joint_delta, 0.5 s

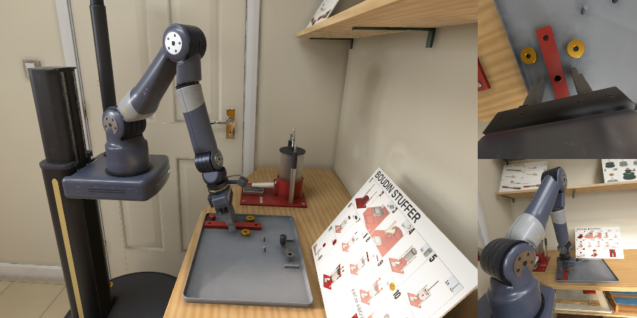R joints 24 51 111 90 8 66, 445 -139 21, 33 1 -94, 2 -100 0, 54. Torso joints 555. Base. Camera 507 -1006 546, -5 94 -33, 100 6 2

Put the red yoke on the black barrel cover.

R496499500506495496460 B500500500
